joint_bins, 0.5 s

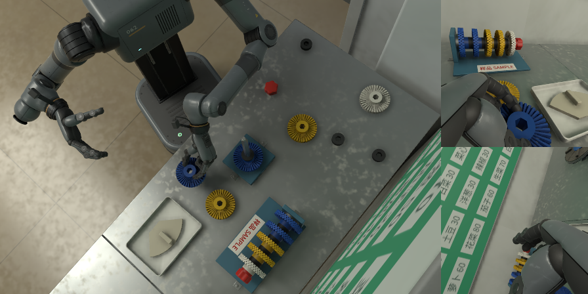R joints -26 33 60 143 -88 60 -88, 380 -306 390, 64 77 6, 74 -59 -34, 96, tips 17 -13 122, 29 106 123, 6 107 125, -18 107 121. L joints 41 22 -45 104 -158 66 -86, 522 -155 94, 7 -69 -72, -98 -20 9, 23, tips 16 -18 123, 26 -70 125, 6 -44 71, -13 -40 63. Torso joints 580. Base. Camera 978 -137 1534, -31 7 -95, 55 82 -12

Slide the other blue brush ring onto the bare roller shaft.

128 128 128 128 128 128 128 255 128 128 128 128 128 128 128 128 128 128 128 128 161 143 154 149 156 177 142 20 129 121 127 128 134 126 128 128 124 128 128 125 128 128 128 128
